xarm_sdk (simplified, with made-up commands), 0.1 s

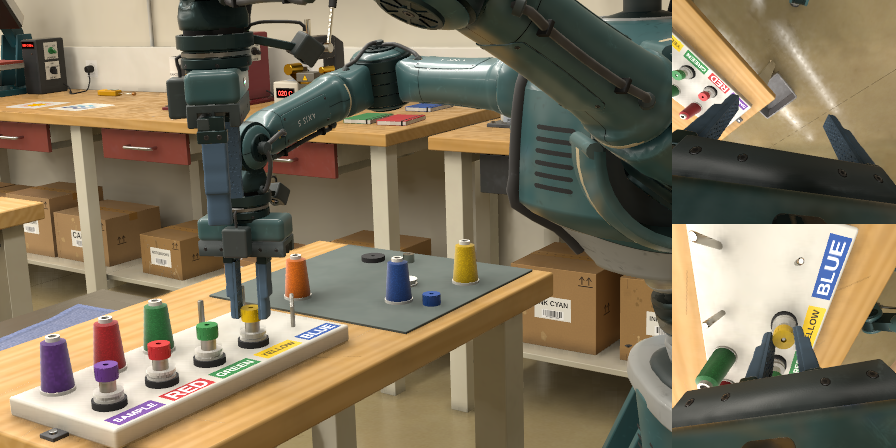R 465 -214 68, 0 0 -100, -97 24 0, 25. L 448 130 280, 0 0 -100, 0 100 0, 110. Base. Camera 339 1143 479, 1 -98 -22, -100 0 -5
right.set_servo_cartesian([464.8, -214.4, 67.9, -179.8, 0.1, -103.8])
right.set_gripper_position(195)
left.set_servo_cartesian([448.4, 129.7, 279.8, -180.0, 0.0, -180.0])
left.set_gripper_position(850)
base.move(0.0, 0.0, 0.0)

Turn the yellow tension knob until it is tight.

right.set_servo_cartesian([464.2, -215.3, 67.9, -179.8, 0.0, -105.5])
right.set_gripper_position(3)
left.set_servo_cartesian([448.0, 129.6, 279.8, -180.0, 0.0, -180.0])
base.move(-0.1, 0.0, 0.0)
